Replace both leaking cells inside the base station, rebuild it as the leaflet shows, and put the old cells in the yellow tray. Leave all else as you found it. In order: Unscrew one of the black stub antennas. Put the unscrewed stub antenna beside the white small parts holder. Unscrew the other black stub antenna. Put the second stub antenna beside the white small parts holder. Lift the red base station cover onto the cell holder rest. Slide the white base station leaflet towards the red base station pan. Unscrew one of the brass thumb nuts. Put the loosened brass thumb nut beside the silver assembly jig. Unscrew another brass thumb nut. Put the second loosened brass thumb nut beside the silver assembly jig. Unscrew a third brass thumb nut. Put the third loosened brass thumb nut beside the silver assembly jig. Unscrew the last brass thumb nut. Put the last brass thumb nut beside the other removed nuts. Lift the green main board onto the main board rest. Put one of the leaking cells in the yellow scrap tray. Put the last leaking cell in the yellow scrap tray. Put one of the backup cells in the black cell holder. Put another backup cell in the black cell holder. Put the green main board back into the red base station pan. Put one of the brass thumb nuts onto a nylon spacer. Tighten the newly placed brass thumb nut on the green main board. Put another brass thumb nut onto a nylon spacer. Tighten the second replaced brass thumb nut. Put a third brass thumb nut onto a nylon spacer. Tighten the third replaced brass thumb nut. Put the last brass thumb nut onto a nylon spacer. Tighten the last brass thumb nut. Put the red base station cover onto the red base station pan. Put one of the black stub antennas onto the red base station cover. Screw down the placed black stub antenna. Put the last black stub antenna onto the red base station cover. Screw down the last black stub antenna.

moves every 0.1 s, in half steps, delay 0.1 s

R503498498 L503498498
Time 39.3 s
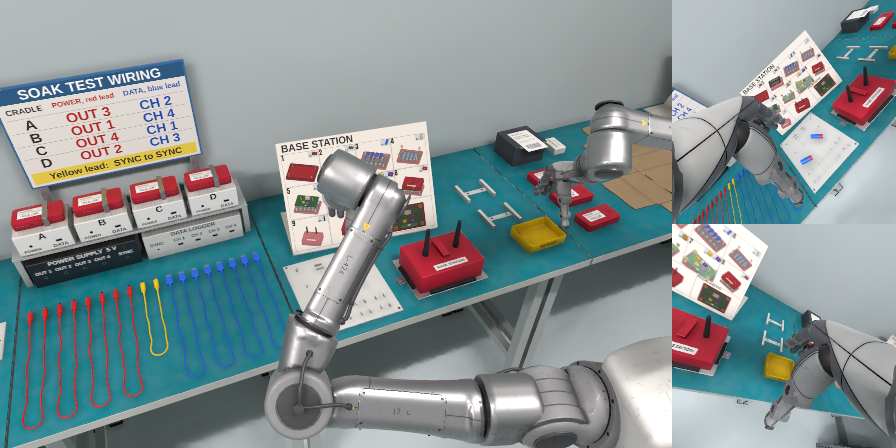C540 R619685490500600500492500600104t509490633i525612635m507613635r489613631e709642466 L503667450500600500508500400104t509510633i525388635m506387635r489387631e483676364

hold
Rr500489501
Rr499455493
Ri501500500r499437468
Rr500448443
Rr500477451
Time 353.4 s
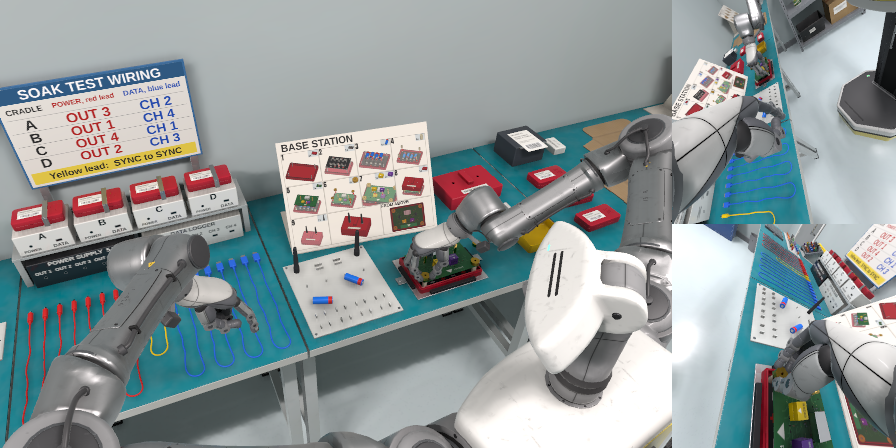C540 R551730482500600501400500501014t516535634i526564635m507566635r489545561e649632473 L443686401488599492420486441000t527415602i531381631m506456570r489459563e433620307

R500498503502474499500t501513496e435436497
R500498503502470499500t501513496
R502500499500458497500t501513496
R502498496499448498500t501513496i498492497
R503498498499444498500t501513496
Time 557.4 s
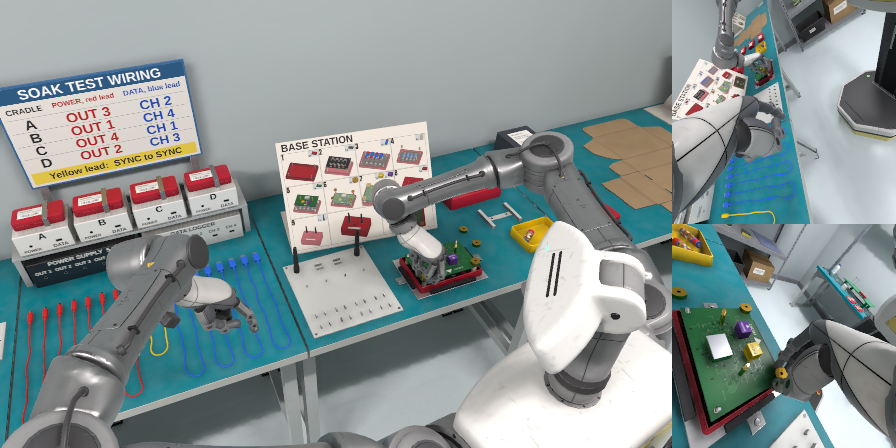C540 R551731482500600500582500442013t516534634i526563635m507564635r488546560e607650482 L443686401488599492420486441000t527415602i531381631m506456570r489459563e433620307

R502502499500588500500t499515496m500494498e537502502
R503502500501604502500t499515496
R503502500501612502500t499515496e573494499
R504502499498614501500t499515495
R503502500498614501500t499515495e587486491
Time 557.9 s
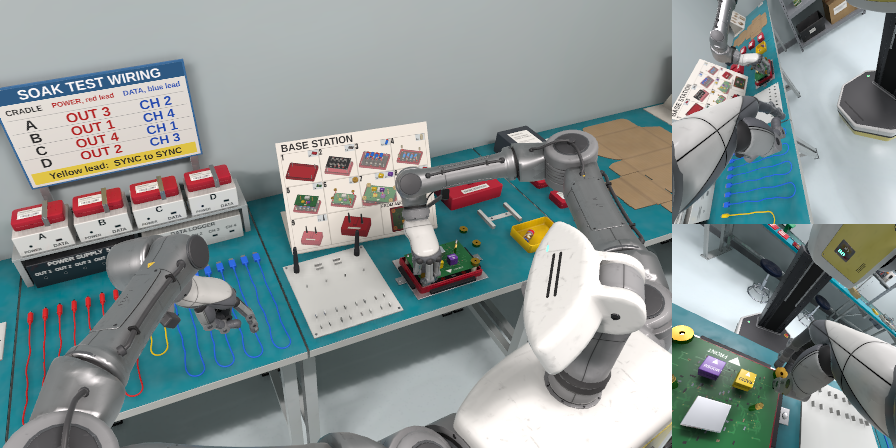C540 R551731482501600501500501400014t516534634i526563635m507564635r488546560e623649482 L443686401488599492420486441000t527415602i531381631m506456570r489459563e433620307

R503502500498614501500t499515495
R504500499500614503500t499515496e588470480
R506502501500612503500t499515496
R506502501500602503500t499515496e559452475
R504502502501590502500t499515496
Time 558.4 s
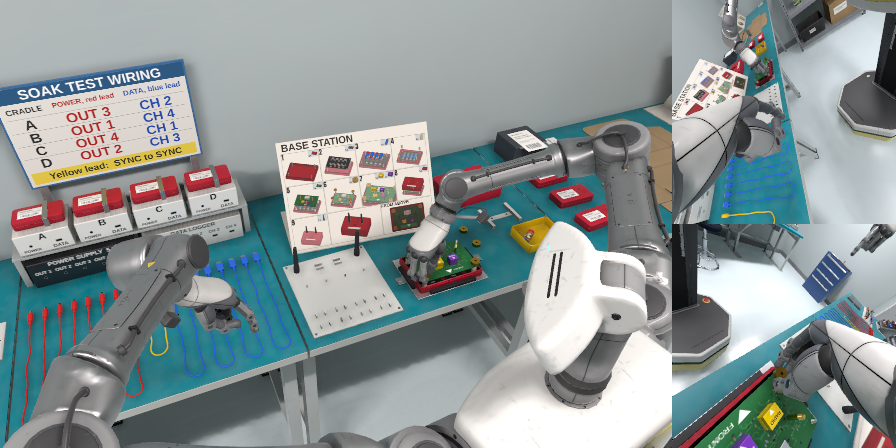C540 R551731482501600500417501445013t516535634i526564635m507564636r488546560e644640477 L443686401488599492420486441000t527415602i531381631m506456570r489459563e433620307

R503502500501578502500t499514496m499493497
R503502500501560504500t499514496
R504502499500544503500t499514496e504472489
R503502498500538503500t499514496m500493497
R505502496501538502500t499514496
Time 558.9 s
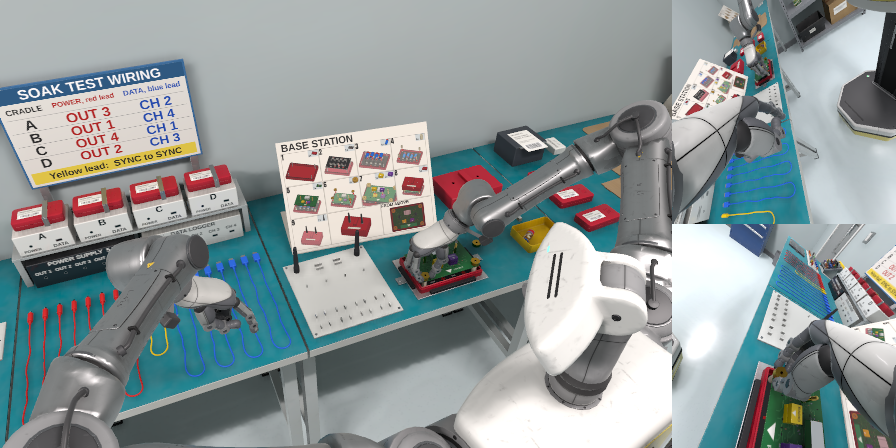C540 R551731482501600500400501493013t516535634i526564635m506564635r488546560e647630473 L443687401488599492420486441000t527415602i531381631m506456570r489459563e433620307

R505502496501540502500t499514495
R505502496500556500500t499514495
R503502498500580500500t499514496e532574506
R502502499501600502500t499514496
R502502499502608503500t499513496i498490497
